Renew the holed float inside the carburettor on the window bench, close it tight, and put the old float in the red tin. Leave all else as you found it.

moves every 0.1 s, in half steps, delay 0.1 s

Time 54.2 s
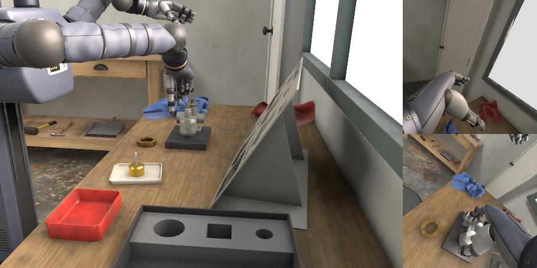C519 R482564504499600501511500599068t515505625i524588625m506588625r490540566l479539559e424515427 L485510587583550474458523412096t515512623i521394624m504394625r487393622l472396602e415471650

R527490500499502499500
R513498499
hold
R503500500
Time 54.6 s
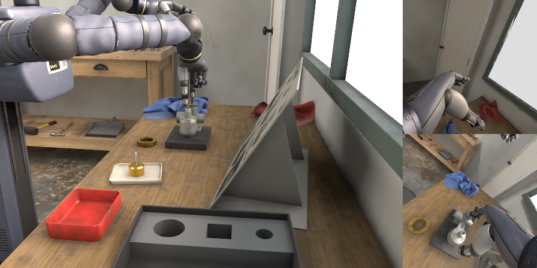C519 R490561504500600500511500599068t515505625i524588625m506588625r490540566l479539559e428514432 L485510587583550474458523412096t515512623i521394624m504394625r487393622l472396602e415470650

hold
hold
R499502499i500499500m500499500
R499512499t500508500i500491500m500491500
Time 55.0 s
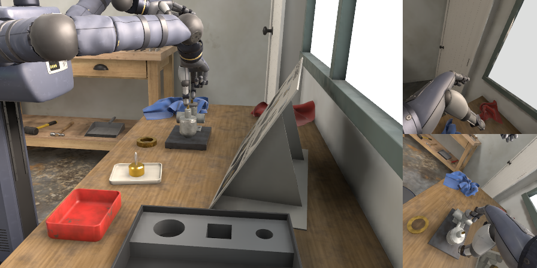C519 R490561504500600500511500599068t515505625i524588625m506588625r490540566l479539559e428514432 L485510587583550474458523412096t515512623i521394624m504394625r487393622l472396602e415470650

R500524500t500511500i500488500m500488500
R500534500t500510500i500488500m500488500
R500538500t500510500i500488500m500488500
R500530500t500510500i500495500m500495500
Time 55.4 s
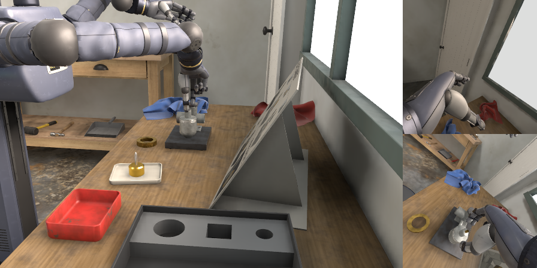C519 R490566504500600500511500599045t515516625i524575625m506575625r490540566l479539559e428516432 L485510587583550474458523412096t515512623i521394624m504394625r487393622l472396602e415470650

R500522500t500508500i500495500m500495500
Rt500505499i500495499m500496499r500500499
R500504500t500502500i500498500m500498500r499500500
Rt500508498i499497499m500497499r500500499
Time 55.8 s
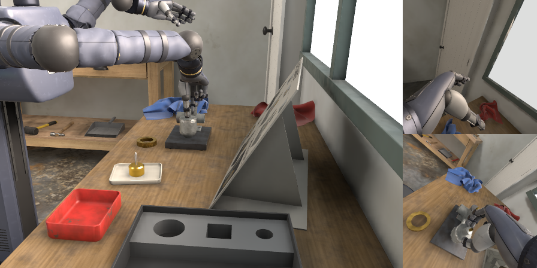C519 R490570504500600500511500599028t515525624i524567625m506568625r490540566l479539559e429519432 L485510587583550474458523412096t515512623i521394624m504394625r487393622l472396602e415470650

Rt500501500i500501500m500501500r500500501
Rt500499500
Rm500501501
Rt500503501i500498501m500497501
